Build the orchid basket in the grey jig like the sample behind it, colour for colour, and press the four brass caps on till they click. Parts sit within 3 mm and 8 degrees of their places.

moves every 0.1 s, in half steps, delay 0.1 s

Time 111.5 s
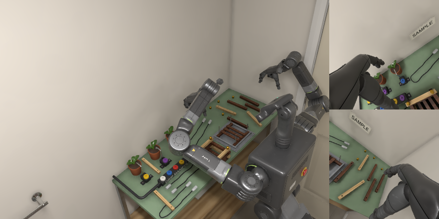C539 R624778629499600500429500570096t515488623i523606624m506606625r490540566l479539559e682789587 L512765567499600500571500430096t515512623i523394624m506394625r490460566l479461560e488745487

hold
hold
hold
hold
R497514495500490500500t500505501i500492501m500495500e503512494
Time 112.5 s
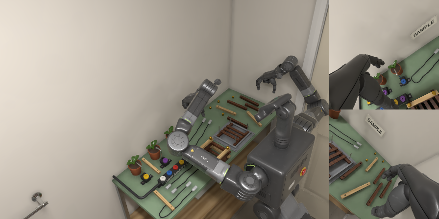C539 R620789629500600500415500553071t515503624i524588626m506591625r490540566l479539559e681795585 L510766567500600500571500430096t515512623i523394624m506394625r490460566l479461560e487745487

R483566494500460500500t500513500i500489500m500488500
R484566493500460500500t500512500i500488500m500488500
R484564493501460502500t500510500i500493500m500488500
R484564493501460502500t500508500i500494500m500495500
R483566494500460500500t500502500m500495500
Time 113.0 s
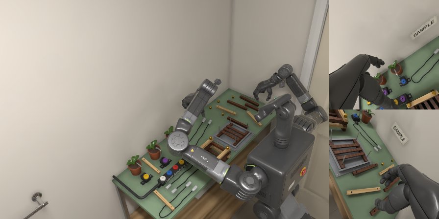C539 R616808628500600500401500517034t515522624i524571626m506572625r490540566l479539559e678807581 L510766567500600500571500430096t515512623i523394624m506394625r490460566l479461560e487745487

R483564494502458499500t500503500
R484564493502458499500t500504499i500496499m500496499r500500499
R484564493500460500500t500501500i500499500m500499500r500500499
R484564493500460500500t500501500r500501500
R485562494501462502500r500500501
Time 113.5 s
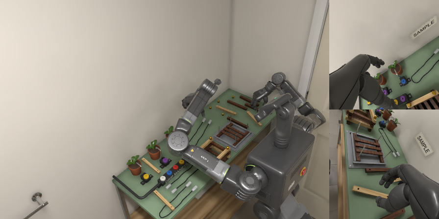C539 R612824627500600500402500482028t515525624i524568626m506569625r490540566l479539559e676811580 L510766567500600500571500430096t515512623i523394624m506394625r490460566l479461560e487745487

R488552495501466502500
R490540494500474500500
R494520494
hold
hold
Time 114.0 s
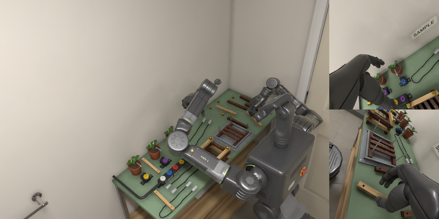C539 R610833626500600500407500464028t515525624i524568626m506569625r490540567l479539559e673812581 L510766567500600500571500430096t515512623i523394624m506394625r490460566l479461560e487745487

hold
hold
hold
R498494497
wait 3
R498510501500498500500
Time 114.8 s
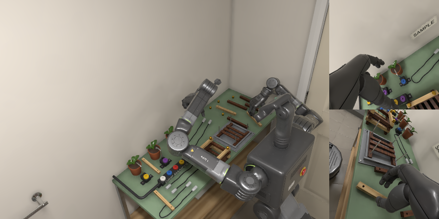C539 R609833626500600500406500465028t515525624i524568626m506569625r490540567l479539559e673812581 L510766567500600500571500430096t515512623i523394624m506394625r490460566l479461560e487745487

R497524502
R497534502500498500500
R498534501t500503500i500496500m500497500
R499532498t500505500i500494500m500495500
R498526497i500494500m500495500
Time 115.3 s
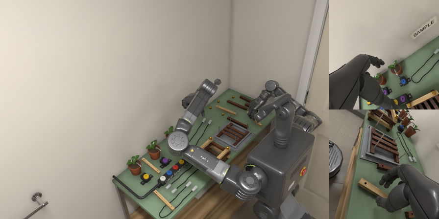C539 R609841627500600500407500463023t515527624i524565626m506566625r490540567l479539559e672815580 L510766567500600500571500430096t515512623i523394624m506394625r490460566l479461560e487745487

R501516497t500504500i500494500m500495500
R501508497t500504500i500494500m500495500
Rt500504500i500494500m500495500
R499500498t500499500i500498500m500495500
Rt500501500i499497499m500499500
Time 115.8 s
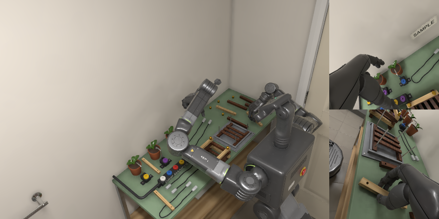C539 R609843627500600500407500463013t515531625i524559626m506560626r490540567l479539559e672816579 L510766567500600500571500430096t515512623i523394624m506394625r490460566l479461560e487745487

Rt501508498i499495498m500497498r500500499
Rt501516495i499492497m500495497r500500497l500500497
Rt502517494i499492497m500494497l501500497
R501494497t501514496i498493498m500495498r500500497
R501484497t501512497r500500497l501501498
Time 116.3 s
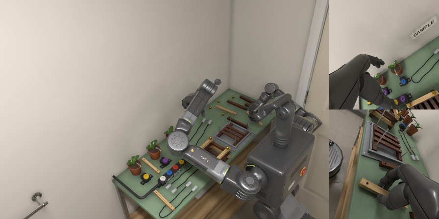C539 R609843627500600500407500463011t515532624i524557626m506559625r490540564l479539557e672816579 L510766567500600500571500430096t515512623i523394624m506394625r490460566l479461560e487745487

R501466497t501511497i498494498m500496498r500500497l501500498
R499440498t501510497i499494498r500500497l500500498
R498414497r500500497l500500498e511456524
R489400488500498500500l500500498e516442528
R474398474500494500500t501509497i499495498r500501497l500501498e504444532
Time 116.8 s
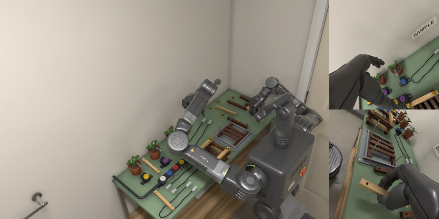C539 R608828626500600500407500463011t515532624i524558626m507559625r490540559l479540553e674808583 L510766567500600500571500430096t515512623i523394624m506394625r490460566l479461560e487745487

R450416452500488500500t501509498m499497499l500501498
R429446435500484500500
R415472422500482500500r500501499l500501499
R409484416500480500500
R409486416498480501500r499501499
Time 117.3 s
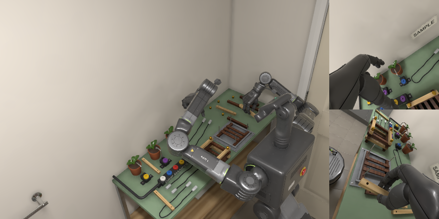C539 R591816611501600500413501451012t515532624i524558626m506559625r490541557l478541551e666805590 L510766567500600500571500430096t515512623i523394624m506394625r490460566l479461560e487745487

R409486416499480503500r499501499e440506525
R410486418499480503500e433504524
R411486415501480502500
R413486418498480501500
R416486421498482501500
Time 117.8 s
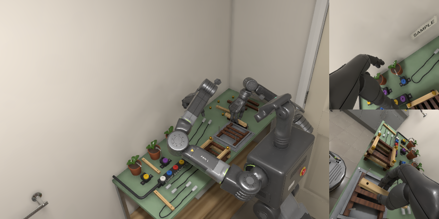C539 R571813593500600500422500438012t515532624i524558626m506559625r490542556l478542551e652806595 L510766567500600500571500430096t515512623i523394624m506394625r490460566l479461560e487745487

R433496439500486500500
R460514463501490502500
R486522483
hold
hold
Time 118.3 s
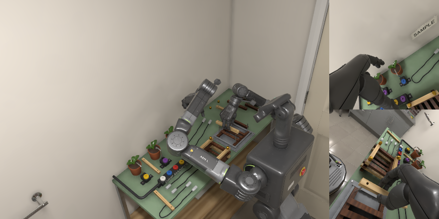C539 R560815582500600500428500431012t515532624i524558626m506559625r490542556l478542551e638810595 L510766567500600500571500430096t515512623i523394624m506394625r490460566l479461560e487745487

hold
R499498498
R499500498
R499506498498504501500
R500512500497506502500
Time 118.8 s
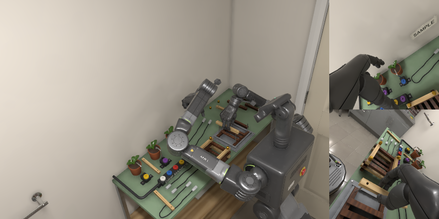C539 R560816583500600500427500431012t515532624i524558626m506559625r490542556l478542551e638810595 L510766567500600500571500430096t515512623i523394624m506394625r490460566l479461560e487745487

R502514499
R502514499
R501512497
R498512497
R498510497
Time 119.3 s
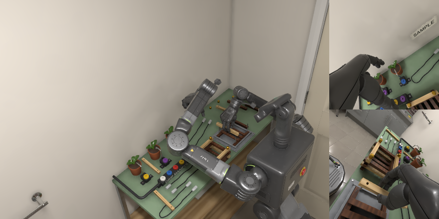C539 R560820583499600498426498433012t515532624i524558626m506559625r490542556l478542551e640812594 L510766567500600500571500430096t515512623i523394624m506394625r490460566l479461560e487745487

R501510497
R501506497
hold
hold
R501504497
R501514497
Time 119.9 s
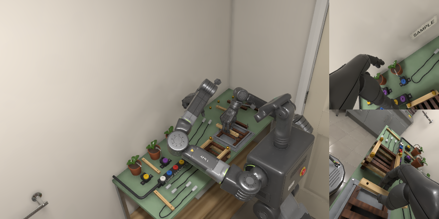C539 R560821583499600498426498433012t515532624i524558626m506559625r490542556l478542551e641813593 L510766567500600500571500430096t515512623i523394624m506394625r490460566l479461560e487745487

R501528497
R501536497
R501540497t502510497r500501500
R501540497
R501540497
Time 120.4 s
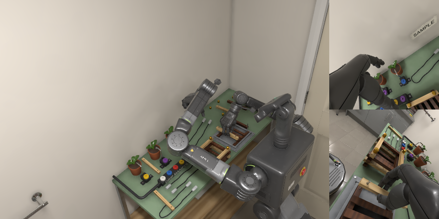C539 R560829583499600498426498433012t515532624i524558626m506559625r490542556l478542551e643816591 L510766567500600500571500430096t515512623i523394624m506394625r490460566l479461560e487745487

R498538497t501507498i499496499m500497499
R499530498t500502500i500499500m500499500
R501518497t500499500i500501500m500501500
R501508497t500499500m500501500
Rt500498500i500502500m500502500
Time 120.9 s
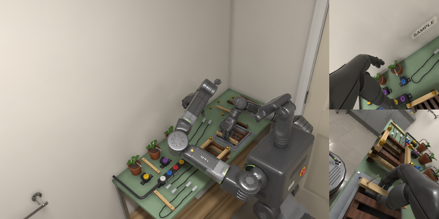C539 R560837583499600498426498433013t515531625i524559626m506560626r490543556l478542551e645819589 L510766567500600500571500430096t515512623i523394624m506394625r490460566l479461560e487745487

R498500497t500498500i500502500m500503500
Rt500497500i500502500
hold
Rt500497500i500501500
hold
